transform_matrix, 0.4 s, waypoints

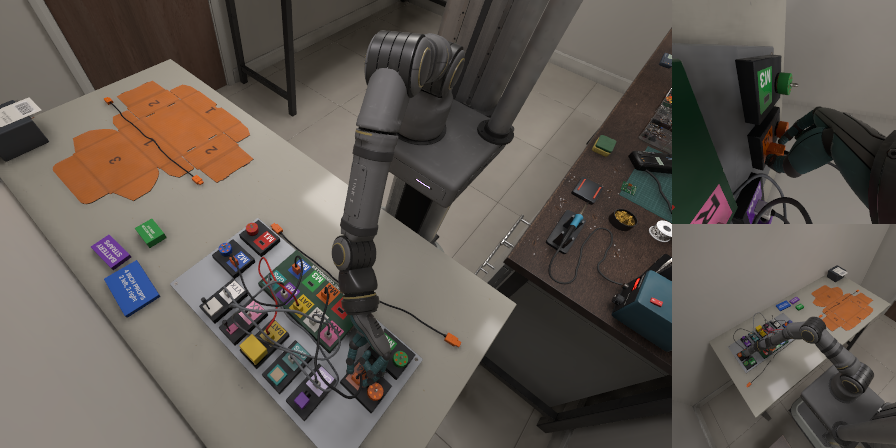R 595 272 38, 73 12 -68, -8 99 10, 11, tips 16 24 104, 13 57 105, 6 38 53. Base. Camera 748 312 696, -45 -36 -82, -67 74 5
matrix: -0.683 -0.075 0.726 0.595 0.022 0.992 0.123 0.272 -0.730 0.100 -0.676 0.038; gripper: 0.011; thumb: 0.016 0.024 0.104; index: 0.013 0.057 0.105; middle: 0.006 0.038 0.053
base: 0.000 0.000 0.000

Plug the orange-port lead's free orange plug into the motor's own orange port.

matrix: -0.697 -0.081 0.712 0.551 0.018 0.991 0.130 0.267 -0.717 0.103 -0.690 0.074; gripper: 0.012; thumb: 0.016 0.025 0.104; index: 0.013 0.058 0.105; middle: 0.006 0.038 0.054
